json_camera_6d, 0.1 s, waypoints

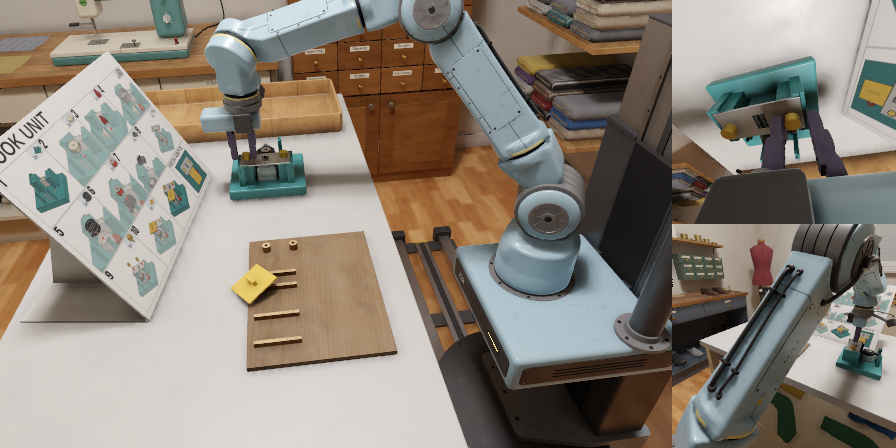R -165 -139 973, 3 80 59, -100 7 -5, 23. Camera 542, -3 -81 -59
{"arm": {"position": [-0.165, -0.139, 0.973], "rotation": [0.083, 0.591, -0.803, -0.996, 0.073, -0.049], "gripper": 0.023}}

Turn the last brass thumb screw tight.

{"arm": {"position": [-0.165, -0.140, 0.974], "rotation": [0.163, 0.583, -0.796, -0.986, 0.121, -0.113], "gripper": 0.011}}
